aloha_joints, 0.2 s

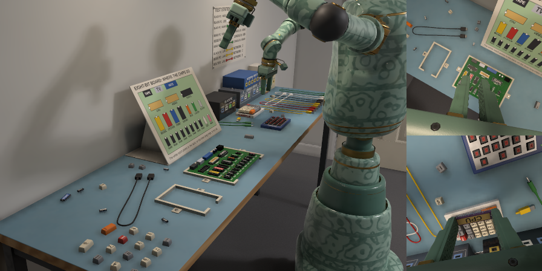R joints 100 55 -115 123 -132 88 66, 397 -260 134, 6 -9 -99, 36 93 -6, 49. L joints 117 67 -84 111 125 -120 83, 489 364 418, 42 12 -90, 2 -99 -12, 14. Torso joints 344. Base. Camera 275 1586 574, 21 -92 -34, -97 -22 0
[2.049, 1.164, -1.470, 1.930, 2.186, -2.097, 1.440, 0.13, 1.743, 0.965, -2.003, 2.146, -2.302, 1.539, 1.145, 0.45, 0.344, 0.000, 0.000, 0.000]

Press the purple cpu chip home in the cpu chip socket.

[2.048, 1.165, -1.469, 1.930, 2.186, -2.095, 1.439, 0.13, 1.717, 0.775, -1.933, 2.101, -2.251, 1.573, 1.181, 0.36, 0.344, 0.000, 0.000, 0.000]
